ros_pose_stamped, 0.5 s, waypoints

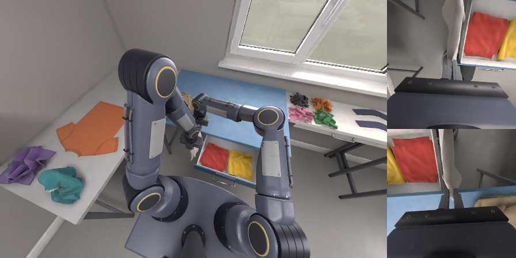R 486 137 875, -3 0 -100, 0 100 0, 10. L 351 136 875, 9 0 -100, 1 -100 0, 3. Base. Camera 41 23 1555, 53 18 -83, 32 -95 0
right_pose: {position: {x: 0.4862, y: 0.1369, z: 0.8754}, orientation: {x: 0.002, y: -1.000, z: 0.000, w: 0.017}}
right_gripper: {position: 0.0102}
left_pose: {position: {x: 0.3510, y: 0.1357, z: 0.8751}, orientation: {x: -0.999, y: -0.005, z: -0.043, w: 0.001}}
left_gripper: {position: 0.0027}
base: {forward: 0.0000, left: 0.0000, turn_left: 0.000}

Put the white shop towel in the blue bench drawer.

right_pose: {position: {x: 0.4862, y: 0.1365, z: 0.8624}, orientation: {x: 0.002, y: -1.000, z: 0.000, w: 0.018}}
right_gripper: {position: 0.0056}
left_pose: {position: {x: 0.3509, y: 0.1355, z: 0.8623}, orientation: {x: -0.999, y: -0.005, z: -0.043, w: 0.001}}
left_gripper: {position: 0.0010}
base: {forward: -0.0001, left: 0.0000, turn_left: 0.000}
